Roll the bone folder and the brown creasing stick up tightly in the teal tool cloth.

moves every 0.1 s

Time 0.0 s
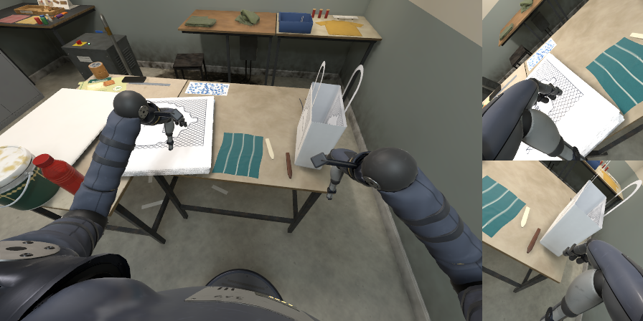C553 R564611318500600500519500598096t515488623i521606624m504606625r487607622l472604602e616603252 L445617366500600500481500402096t515512623i521394624m504394625r487393622l472396602e407612284

hold
Lm500502500
Li498500500m500519499r500511501l500502501
Li496500500m500544485r500542494l502524507
Li495500500m501555462r502564467l506554496
Lm502542456r503552448l507562468
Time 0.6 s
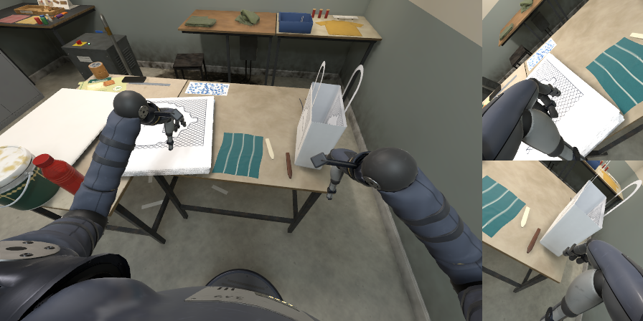C553 R564611318500600500519500598096t515488623i521606624m504606625r487607622l472604602e616603252 L445617366500600500481500402076t515512623i517395624m505447600r488449604l476436606e407612284

Li498500500m502519468r502525456l504538454
Lm501504487l502512462
Lm501501494r500500495l500500484
Lm500500495r500499495l501500495
Rm500498500
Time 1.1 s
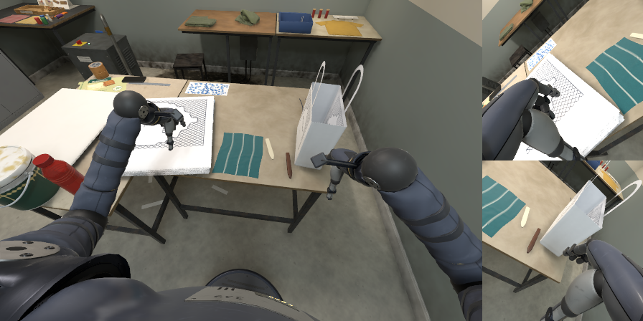C553 R564611318500600500519500598096t515488623i521606624m504606625r487607622l472604602e616603252 L445617366500600500481500402072t515512623i516395624m506456575r490460568l479461561e407612284

Ri498500500m500481499r500489501l500498501 Lm500500498
Ri496500500m500456485r500458494l502476507 Ll500500499
Ri495500500m502444462r502436467l506446496
Rm502458456r503448447l507438468
Ri498500500m502482468r502476456l504462454
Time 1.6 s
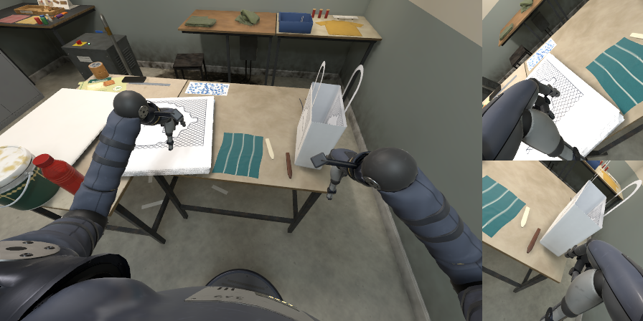C553 R564611318500600500519500598072t515488623i516604624m506545585r490540581l478541587e616603252 L445617366500600500481500402072t515512623i516395624m506456574r490460566l479461560e407612284

Rl502488462
Rm500499494l500500484
Rt500501500i500499500m500500496r500501495l501500494 Lt500499500i500501500
R503507494500496500500t500509501i500491501 L511505498500503500500t500491501i500509501
R507518485500489500500t500513501i500488501m500500498 L527512496500508500500t500489501i500512501
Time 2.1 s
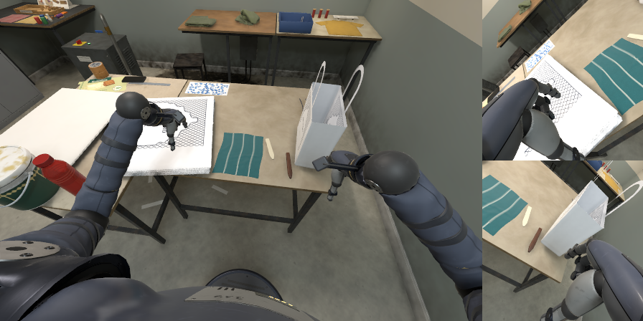C553 R565614316501600500515500599064t515493624i516599625m506544575r490540567l479539559e618603249 L448618365500600500478500402064t515507624i516400625m506456574r490460566l479461560e408612283

R511525478500484500500t500515501i500485501 L543518494500513500500t500486500i499516496
R513528474500482501500t500513500i500486500 L553521493500516500500t500488494i500514489
R512529474500481501500t500513500i500487500 L557524492500518500500t500487487i501514483
R511529475500481500500t500514500i500488500 L557525492500518500500t500488484i501510487
R511528475501481500500t500508500i500494500 L556526493500518500500t501490488i500503493
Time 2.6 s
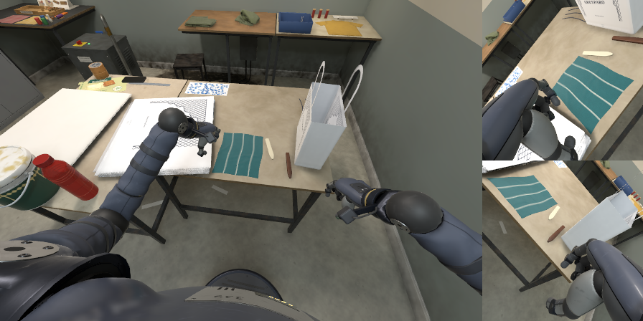C553 R571629303501600500481501598032t515514624i516578625m506544574r490540566l479539559e630592224 L476631361499600499449499414031t516486611i516423608m506456574r490460566l479461560e418617285

R511528475501481501500t501520497i501481497m500500497r500500497l500501498 L556525493500518499500i500502499
R512528474500481501500t500502500i500498500m501500500r500499500l500500501 L557525492500518499500t500497498i500502499r500500499
R512529475500481500500t500503500i500495500r500499500l500500501 L557525492501518499500t500491497i501510497m500500497r500500497l500499498
R512529475500481500500t499494501i499507501m500500502r500500501 L557525493501518500500t500499500i500501500m500500501r500499500l501500500
R511529475500481501500 L557525493500517500500t500501500m500500501r500500501l500500501
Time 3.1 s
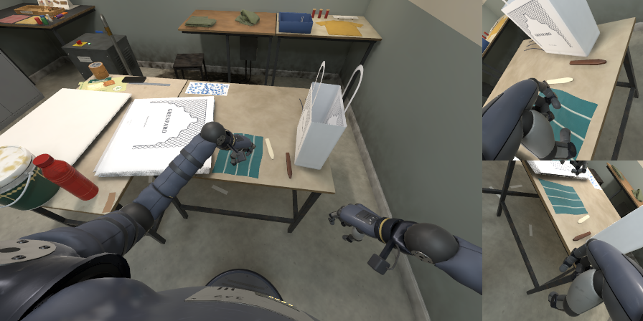C553 R577644289501600500448500585023t515520624i516573625m507544574r490540566l479539560e638570211 L507644358499600500424499435021t516479606i517428607m506457573r490460565l479461559e432619289

R511528475500482501500 L557524493500517499500
R511527477500483500500 L557525492500518499500e529494514
R508520483500488500500t500499500 L557525492500518499500e531490516
R504509493 L556525493500517499500
L552523493500516499500
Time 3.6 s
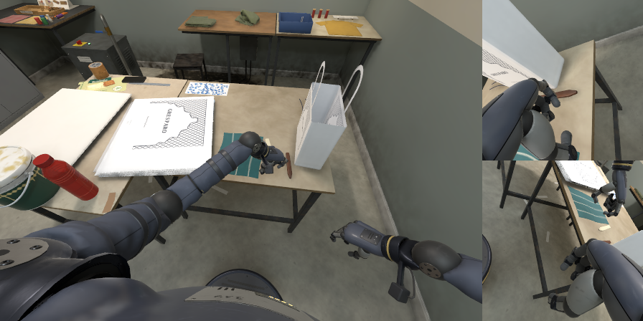C553 R581654281500600500432500573026t515518624i515575625m506544574r490540566l479539560e639563211 L537658353499600499407499463026t516481607i516425608m506456574r490460566l478461560e451616296

L546520494501514499500
L531513496501510499500
R499499500500499500500 L513505498
hold
hold
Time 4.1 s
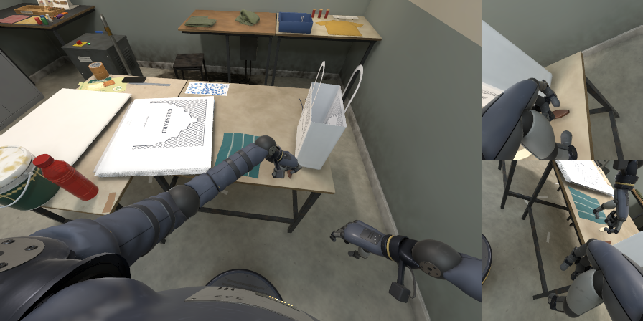C553 R581654281500600500431500572026t515518624i515575625m506544574r490540566l479539560e639563211 L548662352500600500403500474026t516481607i516425608m506456574r490460566l478461560e463613298

hold
L500500500
B500500501
B500500508
B500500521
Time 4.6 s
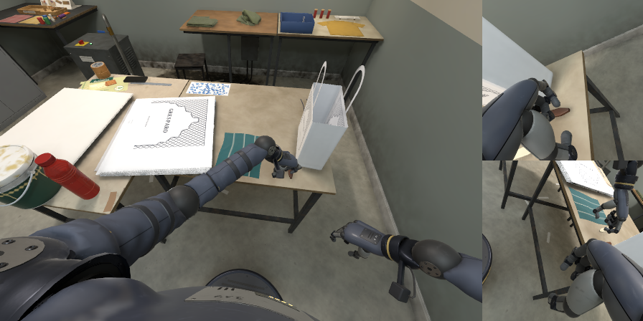C553 R581654281500600500431500572026t515518624i515575625m506544574r490540566l479539560e638563210 L548662352500600500403500474026t516481607i516425608m506456574r490460566l478461560e463613299

B500500537
L498500501 B500500550
R498500501 B500500560
L498500501 B500500568
B500500573
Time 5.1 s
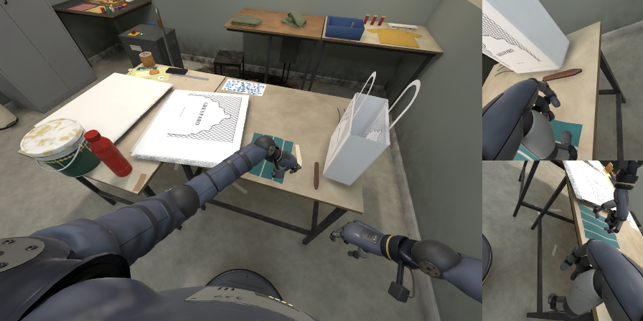C553 R581654281500600500431500572026t515518624i515575625m506544574r490540566l479539560e638564207 L547662352500600500403500474026t516481607i516425608m506456574r490460566l478461560e464613299

B500500576
B500500575
B500500570
R500500500 B500500563
B500500554
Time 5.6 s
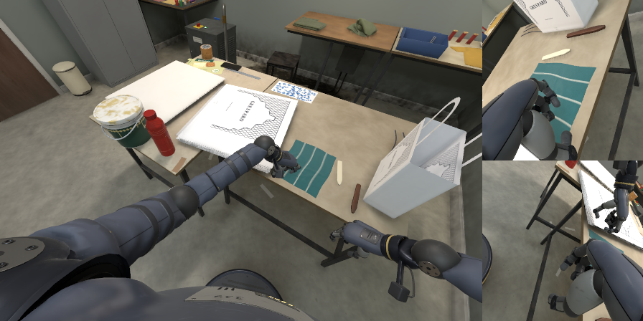C553 R581654281500600500431500572026t515518624i515575625m506544574r490540566l479539560e639564208 L547662352500600500403500474026t516481607i516425608m506456574r490460566l478461560e464613299

B500500543
L501500499 B500500529
R501500499 B500500514
L502500499 B504500503
B514500499
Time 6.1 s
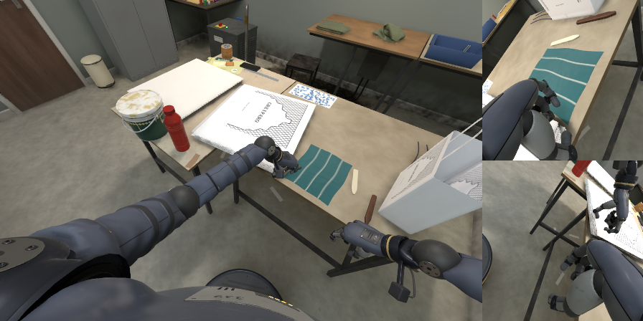C553 R581654282500600500431500572026t515518624i515575625m506544574r490540566l479539560e639564211 L548662352500600500403500474026t516481607i516425608m506456574r490460566l478461560e462613299

L501500501 B527500499
B539500500
B549500500
B557500500
B562500500
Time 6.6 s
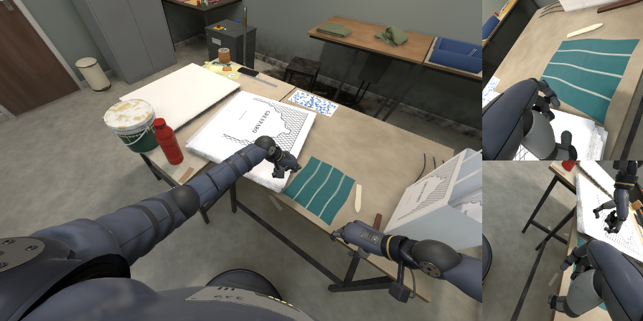C553 R581654281500600500431500572026t515518624i515575625m506544574r490540566l479539560e638563208 L548662352500600500403500474026t516481607i516425608m506456574r490460566l478461560e462613295

B565500500
B565500500
B562500500
B557500500
B549500500
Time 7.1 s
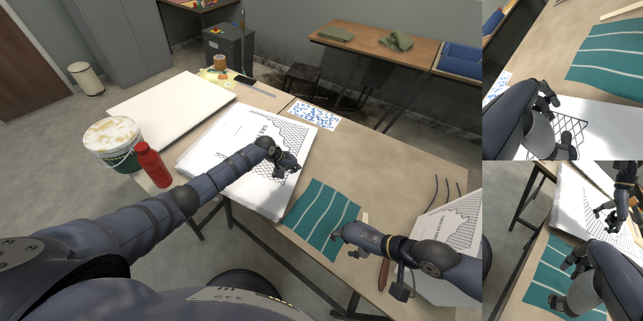C553 R581654281500600500431500572026t515518624i515575625m506544574r490540566l479539560e638563207 L548662352500600500403500474026t516481607i516425608m506456574r490460566l478461560e462613295

B539500500
B527500500
B514500500
B504500497
B499500488
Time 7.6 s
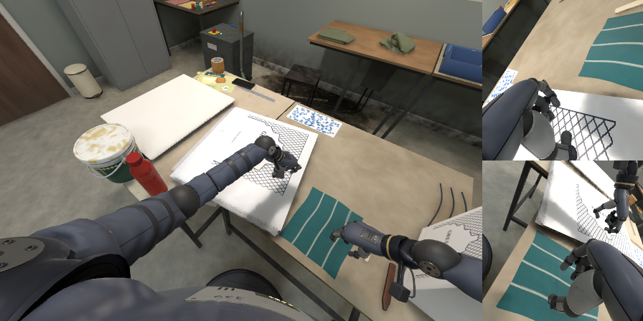C553 R581654281500600500431500572026t515518624i515575625m506544574r490540566l479539560e639564211 L548662352500600500403500474026t516481607i516425608m506456574r490460566l478461560e462613298

B499500474
R501500499 L501500499 B500500461
B500500450
R501500500500501500500 L502500500 B500500441
L501499499 B500500433
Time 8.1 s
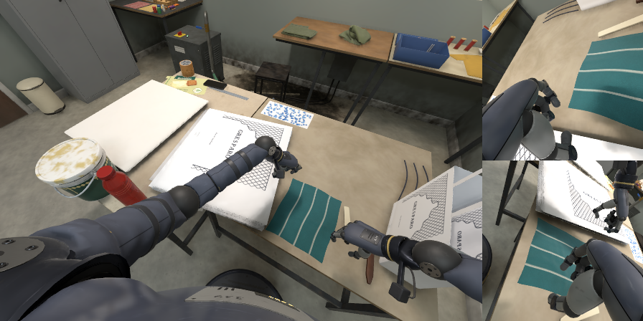C553 R581654281500600500431500573026t515518624i515575625m506544574r490540566l479539560e639563214 L548662352500600500403500474026t516481607i516425608m506456574r490460566l478461560e460613297

R500499498 B500500427
L500500499500501500500 B500500423
B500500422
B500500423
B500500426
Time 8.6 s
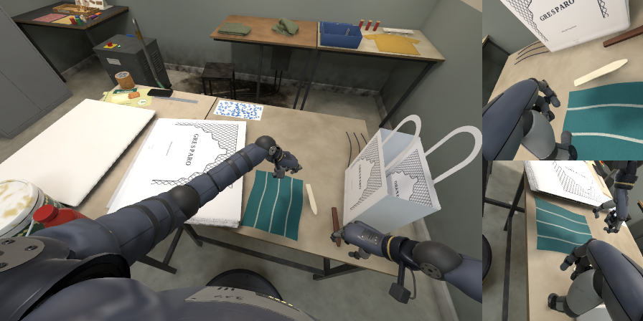C553 R581654281500600500432500573026t515518624i515575625m506544574r490540566l479539560e639563214 L548662352500600500403500475026t516481607i516425608m506456574r490460566l478461560e460613297

L500499500 B500500431
B500500438
B500500447
B500500458
L498500500 B500500470
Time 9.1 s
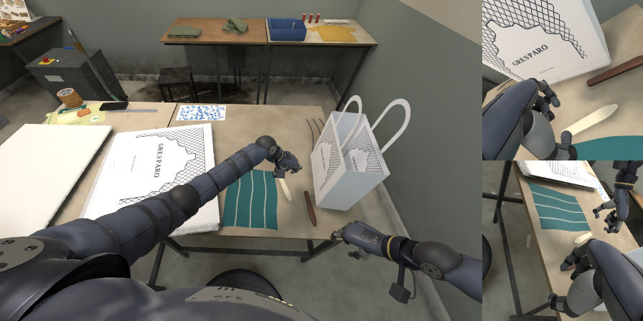C553 R581654281500600500432500573026t515518624i515575625m506544574r490540566l479539560e639563212 L548662352500600500403500475026t516481607i516425608m506456574r490460566l478461560e462612298

R499500501 L498500500500499500500 B500500482
L498500501
R499500501 L498500501
hold
hold
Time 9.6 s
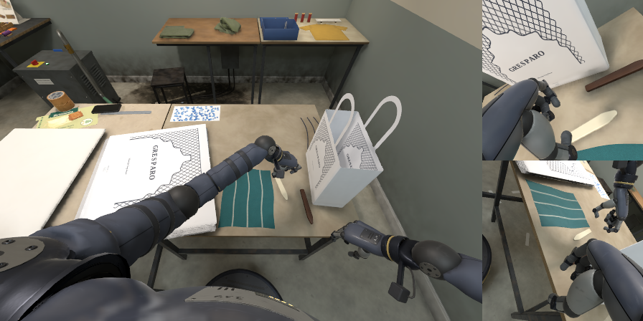C553 R581654281500600500432500573026t515518624i515575625m506544574r490540566l479539560e639563211 L548662352500600500403500474026t516481607i516425608m506456574r490460566l478461560e463613298

hold
L500512500
L499525500
L498533500e503499500
L499534500e503497503
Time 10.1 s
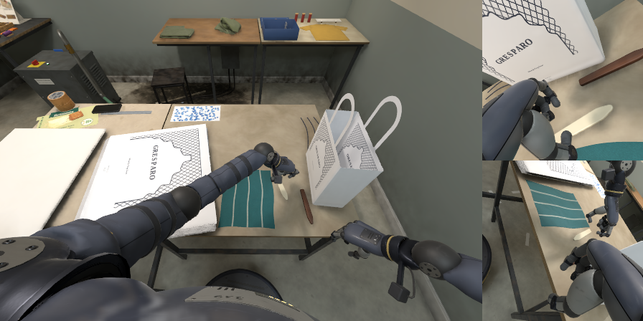C553 R581654281500600500432500573026t515518624i515575625m506544574r490540566l479539560e639563211 L547673352500600500403500474026t516481607i516425608m506456574r490460566l478461560e464613298

L499530501e504496504
L499524500e505496503
L500517500e505496503
L500514499e505497502
L500513500e505498502
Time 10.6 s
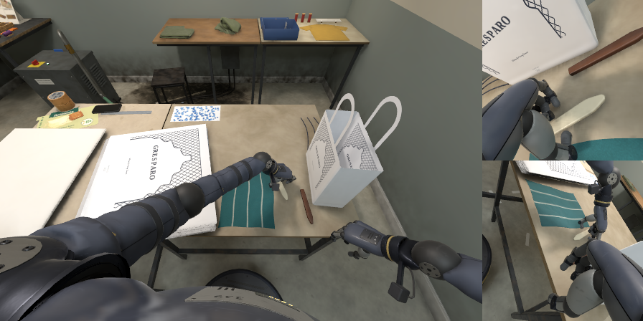C553 R581654281500600500432500573026t515518624i515575625m506544574r490540566l479539560e639563211 L547684352500600500403500474026t516481607i516425608m506456574r490460566l478461560e466611299

L499512500e505498501
L499508500
hold
hold
L500501500i500499500
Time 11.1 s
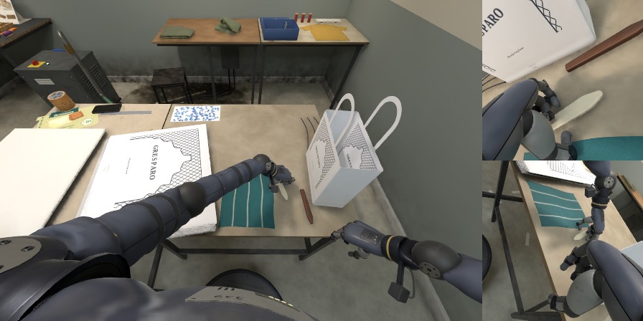C553 R581654281500600500432500573026t515518624i515575625m506544574r490540566l479539560e639563211 L547687352500600500403500474026t516481607i516425607m506456574r490460566l478461560e468610300

L500502500
L500502500
hold
L500502500i500499501
hold
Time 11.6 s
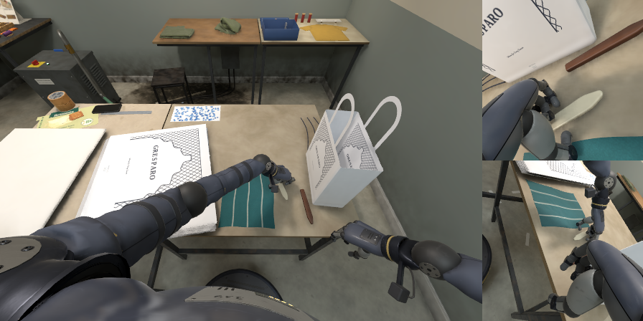C553 R581654281500600500432500573026t515518624i515575625m506544574r490540566l479539560e639563211 L547687353500600500403500474026t516482606i517425607m506456574r490460566l478461560e468610300

Li499498501e499498503
L500501500
hold
hold
Lt501496500i500503501
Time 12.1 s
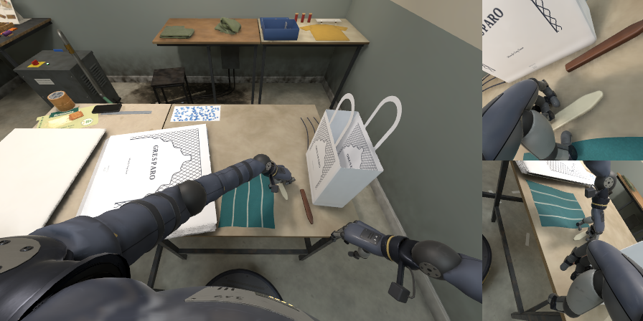C553 R581654281500600500432500573026t515518624i515575625m506544574r490540566l479539560e639563211 L547687352500600500403500474026t516482606i516425607m506456574r490460566l478461560e468609301

Lt501495500i501504501
hold
L499501500i500505500
Li500505500
Li500505500
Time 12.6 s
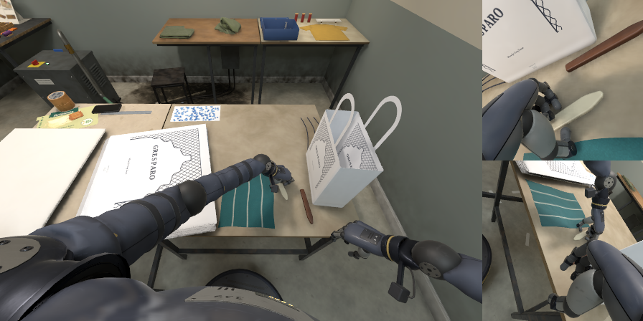C553 R581654281500600500432500573026t515518624i515575625m506544574r490540566l479539560e639563211 L547687352500600500403500474017t517476606i517432607m506456574r490460566l478461560e468609300

Lt500497500i500504501
Lt500497500i500504501
Lt500496500i500504501
Lt501496500i501505500
Li501505500
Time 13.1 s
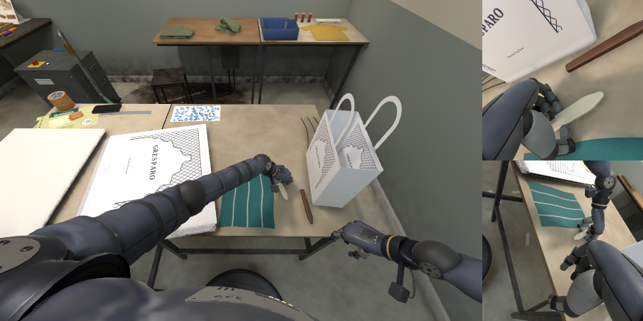C553 R581654281500600500432500573026t515518624i515575625m506544574r490540566l479539560e639563211 L547686352500600500403500474011t517473607i518437608m506456574r490460566l478461560e468609301

Lt500500499i500501499r500500499l501500499
Lt500498498i501503498m500500497r500499498l501500498
Lt500496498i501504498r500500497l501500497
Lm500500497r500500497
Lt500495499i500506499m500500497r500500497l501500497
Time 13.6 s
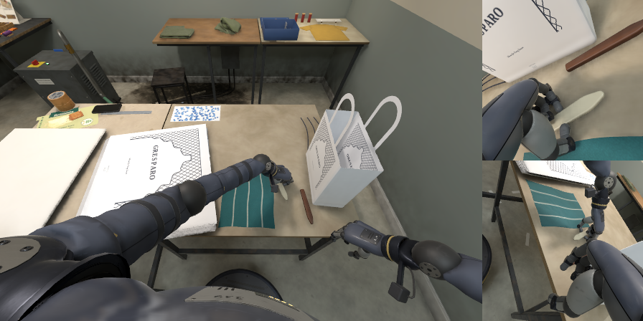C553 R581654281500600500432500573026t515518624i515575625m506544574r490540566l479539560e639563211 L547687352500600500403500474010t518471606i518437607m506456571r490460563l479461557e468609301

Li500506498m500500497r500500497
Lt500496498m500500497r500500497l501499498
Lm500500497r500500497l500500498
L500500500
L500497500m500500497r500499497l500500498e496497504
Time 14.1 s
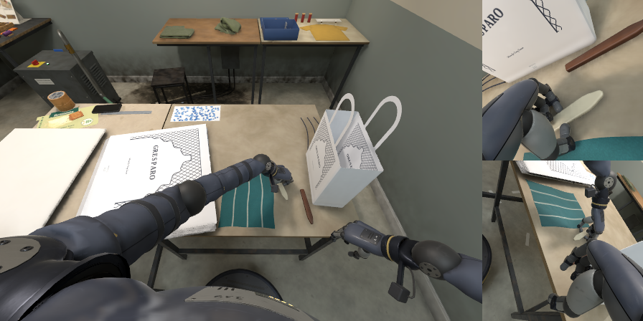C553 R581654281500600500432500573026t515518624i515575625m506544574r490540566l479539560e639563211 L547686352500600500403500474010t518471607i518437608m506456567r490460559l479461554e467609301

L500492500e491496508
L499480501m500500497l500499498e484495511
L496472498500497500500e476497509
L486475493500488500500m500499498r500499499l500499499
L476486487499478500500
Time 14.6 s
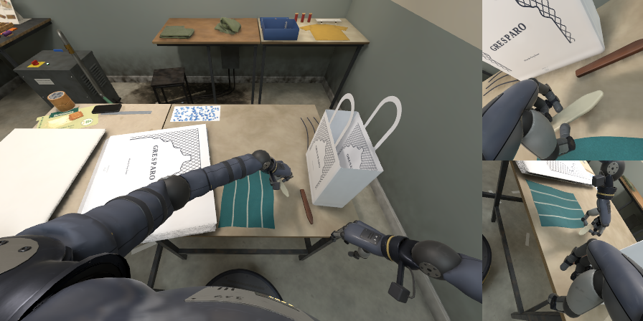C553 R581654281500600500432500573026t515518624i515575625m506544574r490540566l479539560e639563211 L543676350500600500407500463010t518471607i518437608m506456563r490459557l478459551e456609304

L470496484499472500500
L470501484500471500500r499499499l500499499
L469503485500470500500e477527464
L469503485500470500500
L469503485500470500500
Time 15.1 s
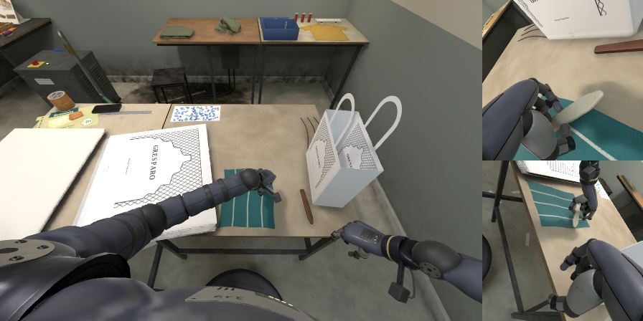C553 R581654281500600500432500573026t515518624i515575625m506544574r490540566l479539560e639563211 L527676342500600500439500421010t518471607i518437608m506455563r490458556l478458551e440621289

L468504485500470500500
L468505484500470501500
L469504484500470501500
L471504484499471501500
L473504486499474501500
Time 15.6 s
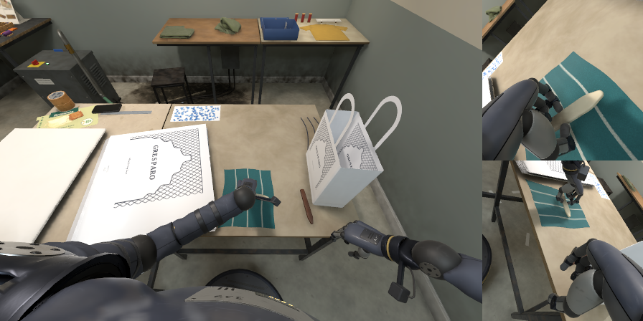C553 R581654281500600500432500573026t515518624i515575625m506544574r490540566l479539560e639563211 L511678334500600500488500401010t518471607i518437608m506455563r490458556l478458551e437629271

L483503491500484501500
hold
hold
hold
hold
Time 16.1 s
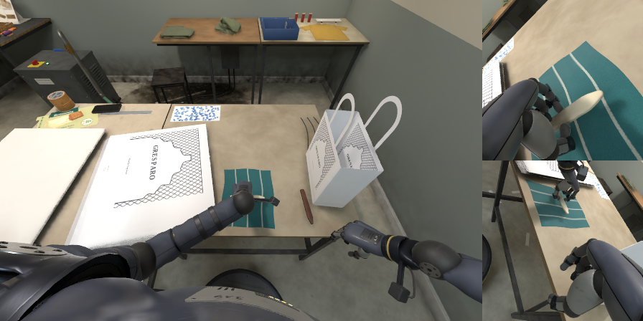C553 R581654281500600500432500573026t515518624i515575625m506544574r490540566l479539560e639563211 L508678333500600500498500400010t518471607i518437608m506455563r490458556l478458551e437630266

hold
L500500499
hold
hold
hold
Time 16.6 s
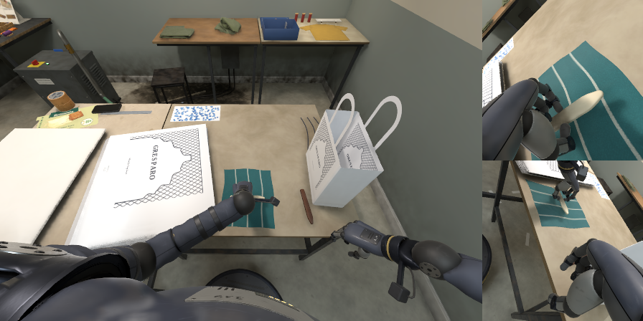C553 R581654281500600500432500573026t515518624i515575625m506544574r490540566l479539560e639563211 L508678333500600500498500400010t518471607i518437608m506455563r490458556l478458551e437630266

L501508500
L501515500
L500518500499500499500e500500501
L499516500t499497499i501505498r500499500
L499510501t499499499i500502499
